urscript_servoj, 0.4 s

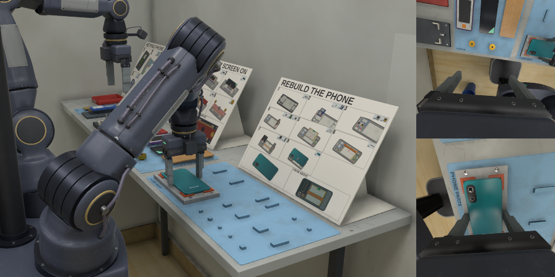R joints -20 51 25 93 -41 60 -20, 419 61 30, 1 0 -100, 100 -6 1, 76. L joints -5 -3 -12 96 -21 85 -5, 355 345 241, 0 0 -100, 0 -100 0, 110. Torso joints 508. Base. Camera -146 -949 515, 51 80 -31, 85 -53 0
servoj([-0.3518, 0.8936, 0.4362, 1.6208, -0.7215, 1.0464, -0.3495]) # right
rq_move(78) # right
servoj([-0.0879, -0.0445, -0.2013, 1.6754, -0.3584, 1.4760, -0.0848]) # left
rq_move(0) # left
set_torso([0.508])
set_base([0.000, 0.000, 0.0000])

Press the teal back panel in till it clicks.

servoj([-0.3582, 0.8543, 0.4550, 1.6057, -0.6867, 1.1045, -0.3684]) # right
rq_move(46) # right
servoj([-0.0889, -0.0475, -0.2001, 1.6739, -0.3588, 1.4802, -0.0844]) # left
set_base([0.000, 0.000, 0.0001])
